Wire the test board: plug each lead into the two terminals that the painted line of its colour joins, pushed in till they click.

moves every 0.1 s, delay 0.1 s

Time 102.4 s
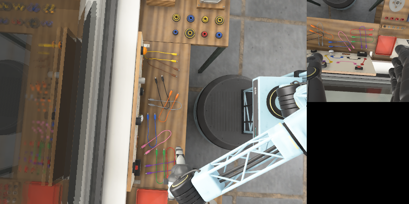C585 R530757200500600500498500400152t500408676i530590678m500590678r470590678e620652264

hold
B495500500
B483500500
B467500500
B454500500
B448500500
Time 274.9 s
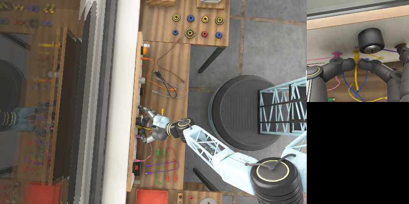C585 R490825245427568504518514597004t500483658i530593677m500510661r470593677e587678208

R499500501499500509500t500510494m500484489
R500500501499501513500t500509494m500485490e507527478
R500500501499501515500t500509495
R501501500499501515500t500511493m500482488
R501502501498501515500t500510494m500484490e506535482
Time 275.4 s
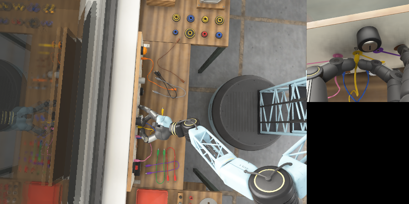C585 R490825246417555504516518597004t500483658i530594676m500510661r470595677e589688201

R500502502498501515500t500512492m500481487
R500502501498501516500t500514491m500478485
R500502501499502515500t500516490m500476483
R500503501498502515500t500517488m500473480
R500502501498503515500t500519487m500471478e503535494
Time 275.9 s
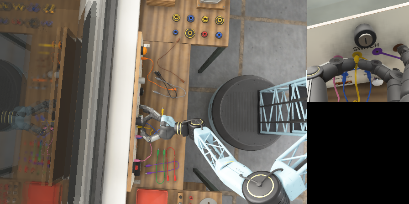C585 R490825246405529504512525596004t500483658i530594676m500510660r470595677e591705194

R500502501498503515500
R499502501498503515500
R499502501498504514500
R499502501498504512500e503526499
R499501501498504510500
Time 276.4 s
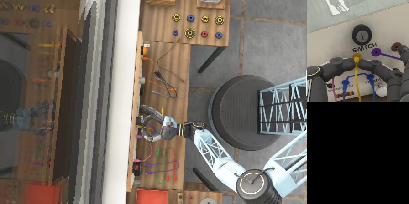C585 R491826246401505509510532594004t500483658i530594676m500510660r470595677e593721193

hold
hold
Rt500520487m500470478
hold
R497500501
R494500501500500500500
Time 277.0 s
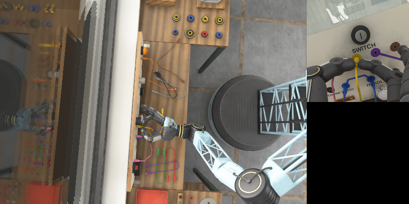C585 R491826246401498512510534593004t500483659i530594676m500510661r470595677e593726193

R491500502
R489500503
R489500503
hold
hold
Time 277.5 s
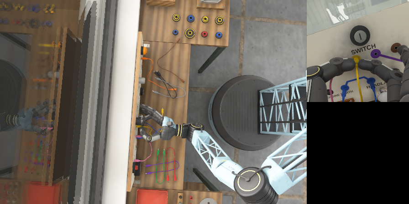C585 R489826247401498512510534593004t500483658i530594676m500510661r470595677e592727194

R496500500t500515491m500477485
R499500499t500504498m500492497
R500500499t500499500m500499500
R501500499
R505498500499499498500m500501500
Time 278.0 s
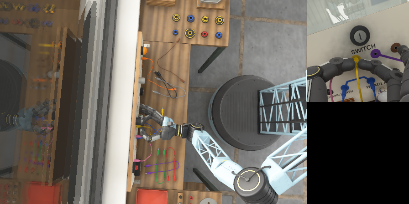C585 R489826247401498512510534593004t500482659i530594676m500510661r470595677e592727194

R509497500499498495500t500499500
R511496500499497490500t500497500m500504500
R509496501499495487500t500494500i500510495m500509500r500510495
R507495502498494485500t500492499i500519489m500511499r500517491e499466499
R507496503498494483500i500520488m500509499r500521487
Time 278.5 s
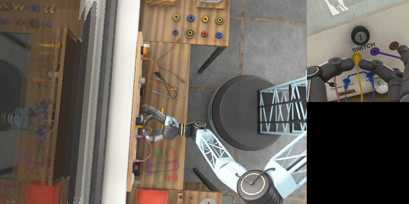C585 R493825246401510507510534593010t500480658i530596676m500513661r470596676e592717193

R508495501498494483500t500497499i500519487r500519487
R509496502498494483500i500513490
R508496502498494483500t500501500r500509493e494460514
R507495501498494484500i500505496e495462515
R506496501499495487500t500501501r500503497
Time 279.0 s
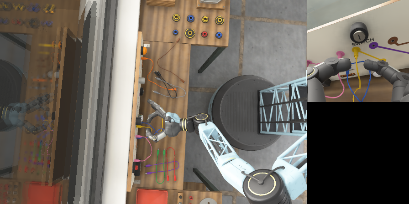C585 R497823247408539496510535593024t500474657i530621659m500522660r470622660e590698197

R505497501499496490500
R502499501499498494500
Rr500504497
hold
R500499499r500502498
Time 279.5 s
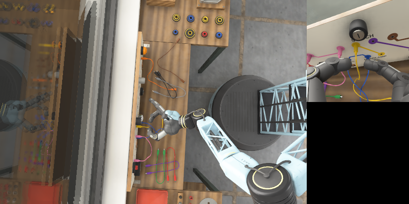C585 R500823248415551491511535593024t500475658i530624657m500522660r470622659e588688203

hold
hold
Re497497505
Re493492513
R500500501e490488520
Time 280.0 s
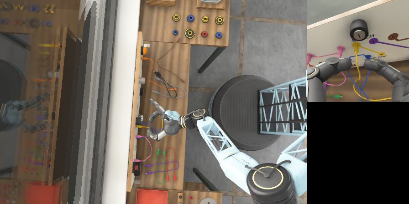C585 R500822247415552491511535593024t500475658i530624657m500522660r470624657e588687203

Re489487523
Re489487524
Re489487525
R500500500e489489526
R500500500500499499500e490489526
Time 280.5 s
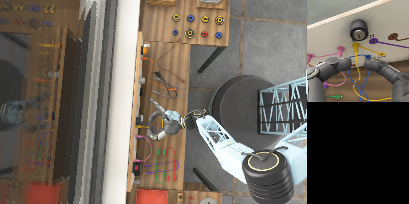C585 R500822247415551491511534593024t500475658i530624657m500522660r470624657e582681215

Re491489526
Re491491526
R501500500e492492525
R512502502501503500500e497495510
R527505504503508499500e505499490
